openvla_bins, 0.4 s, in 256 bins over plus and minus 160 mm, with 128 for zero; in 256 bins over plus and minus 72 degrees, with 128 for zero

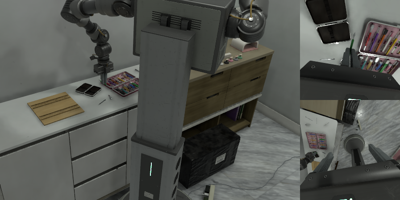R 279 -418 1706, -6 84 54, 91 27 -31, 110. L -276 -110 1978, -5 84 54, 73 -33 59, 5. Base. Camera 1828, 6 -84 -54

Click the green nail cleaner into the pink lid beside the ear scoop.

128 128 128 128 128 128 255 176 100 182 128 126 127 0 128 128 128
